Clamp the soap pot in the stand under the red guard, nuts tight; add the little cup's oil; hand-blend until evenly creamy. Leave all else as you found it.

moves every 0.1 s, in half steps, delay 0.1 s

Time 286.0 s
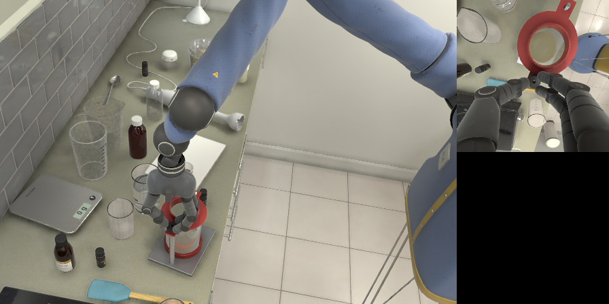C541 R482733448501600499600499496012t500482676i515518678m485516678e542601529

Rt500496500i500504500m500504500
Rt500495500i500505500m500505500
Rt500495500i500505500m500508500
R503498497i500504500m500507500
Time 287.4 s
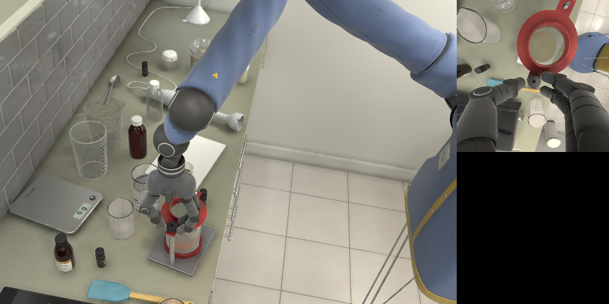C541 R482734448501600499600499495028t500474676i515525678m485526677e542601529

hold
R503498497
Rt500503500i500496500m500497500
Rt500504500
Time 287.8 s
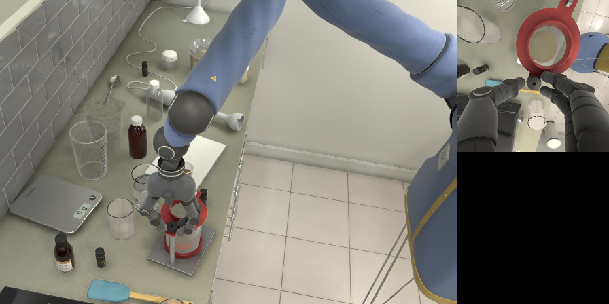C541 R482735448501600499600499495028t500474676i515525678m485526677e542603529

Ri500496500m500496500
Rt500504500i500496500m500496500
Rt500504500i500496500
Rt500499500i500501500m500497500
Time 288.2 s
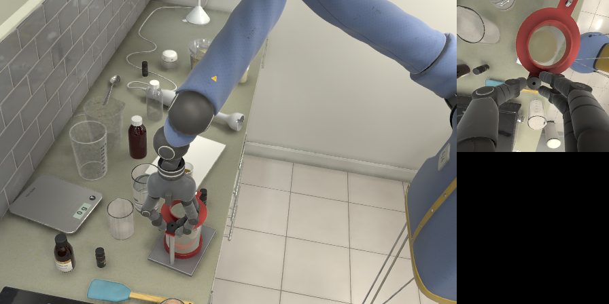C541 R482735448501600499600499495020t500478676i515521678m485521677e542603529

Rt500498500i500501500m500497501
Rm500496501
Rm500496500
Rt500504499i500497499m500497499
Rt500512496i500491497m500492496
Rt500514495i500489496m500490496
Rt500514494i500489496m500489495
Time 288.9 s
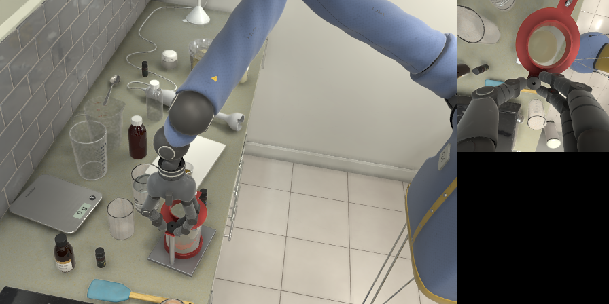C541 R482735448501600499600499495018t500478676i515520678m485517678e542603529

R502500499t500516493i500487495m500487495
R502504499501502502500t500518492i500485494m500485494
R502506499501510502500
R503506497500520500500t500521491i500483494m500483493
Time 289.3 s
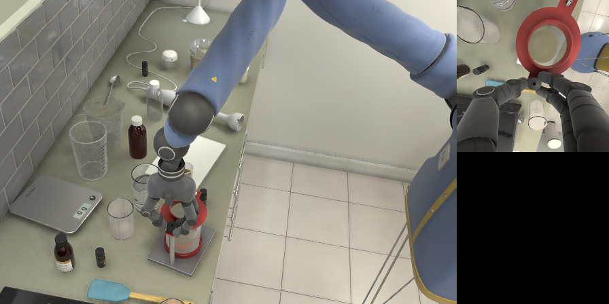C541 R482736448500600499600500494015t500480675i515519677m485516677e541603529

R502506499500528500500t500523489i500481493m500482492
R502506499500532500500t500526487i500479491m500480491
R502504499500532500500i500479492
R503504497500534500500e494514502
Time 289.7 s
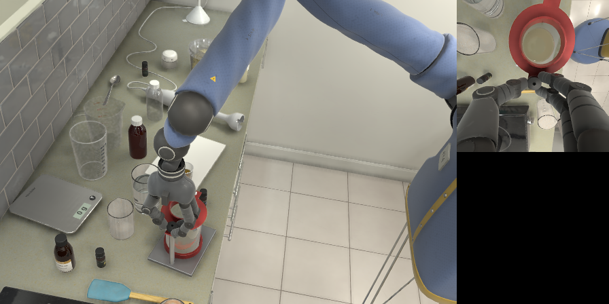C541 R481736448500600499597499474014t500481675i515519677m485515676e541605531

R503504497502534499500
R503504497500534500500
R503504497500534500500
R504504499500534500500
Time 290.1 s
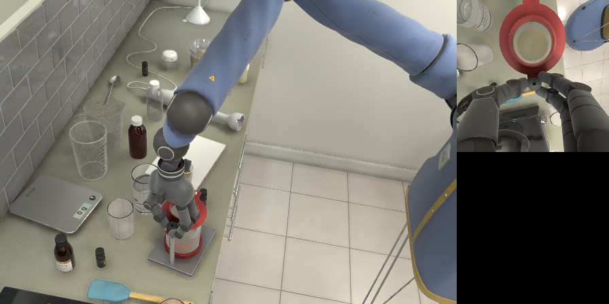C541 R481736448500600499587499452014t500481675i515519677m485515676e540607532

R503504497501534502500
R503504497501534502500
R505504496500534500500
R505504496500534500500
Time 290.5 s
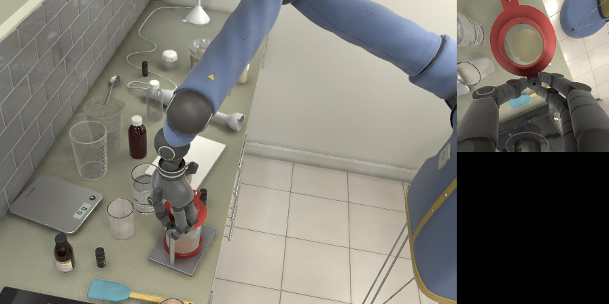C541 R481736448500600499573500432014t500481675i515519677m485515676e539610534

R505504496500534500500
R505504496500534500500
R505504496500534500500e494516499
R505504496502534499500
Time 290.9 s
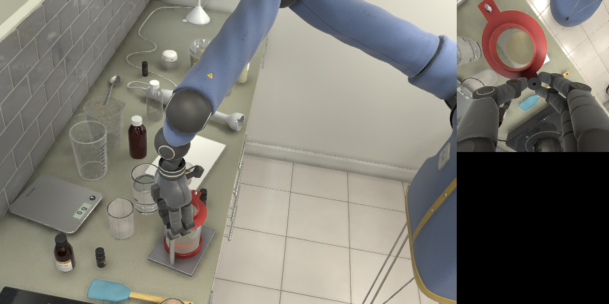C541 R482736448500600499554499416014t500481675i515519677m485515676e539613536

R505504496500532500500
R505504496500530500500
R505504496500520500500
hold
